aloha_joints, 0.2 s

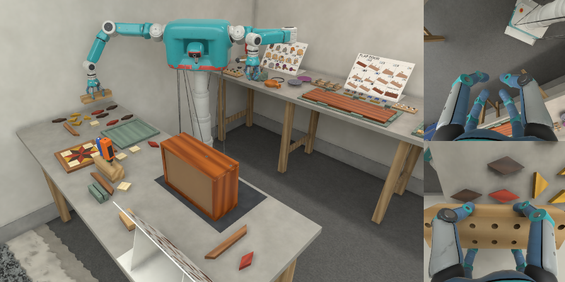R joints 41 98 -101 75 129 -38 46, 224 -719 123, -1 -1 -100, 16 -99 0, 82, tips 0 -51 123, 49 0 123, 0 44 123, -43 0 123. L joints 38 91 -29 127 -83 93 -66, 331 391 355, 0 1 -100, -41 -91 -1, 30, tips 0 22 123, 22 0 123, 0 -22 123, -22 0 123. Torso joints 626. Base. Camera 2042 504 967, -83 -17 -52, -20 98 -2
[0.656, 1.584, -0.504, 2.221, -1.451, 1.626, -1.158, 0.24, 0.000, 0.022, 0.123, 0.022, 0.000, 0.123, 0.000, -0.022, 0.123, -0.022, 0.000, 0.123, 0.714, 1.704, -1.764, 1.305, 2.254, -0.660, 0.806, 0.65, 0.000, -0.051, 0.123, 0.049, 0.000, 0.123, 0.000, 0.044, 0.123, -0.043, 0.000, 0.123, 0.626, 0.000, 0.000, 0.000]

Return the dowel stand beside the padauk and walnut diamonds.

[0.655, 1.585, -0.504, 2.221, -1.451, 1.625, -1.159, 0.24, 0.000, 0.022, 0.123, 0.022, 0.000, 0.123, 0.000, -0.022, 0.123, -0.022, 0.000, 0.123, 0.696, 1.694, -1.758, 1.286, 2.277, -0.656, 0.781, 0.53, 0.000, -0.021, 0.118, -0.006, 0.010, 0.097, -0.001, -0.008, 0.096, 0.008, 0.010, 0.096, 0.626, 0.000, 0.000, 0.000]
